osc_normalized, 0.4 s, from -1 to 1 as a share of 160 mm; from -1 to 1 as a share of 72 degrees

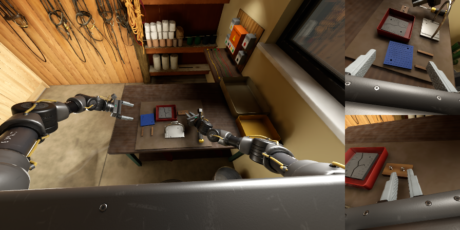R 636 -147 56, 83 33 -46, 37 -93 -1, 21. L 618 256 135, 10 -82 -57, -99 -12 0, 106. Base. Head -2 55. Camera 122 -3 801, 57 -2 -82, -4 -100 0

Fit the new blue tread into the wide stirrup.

[0.000, 0.000, 0.000, 0.000, 0.000, 0.000, 0.62, 0.001, -0.001, -0.215, 0.000, 0.000, 0.000, -0.93, 0.000, 0.000, 0.000, 0.000, 0.000]
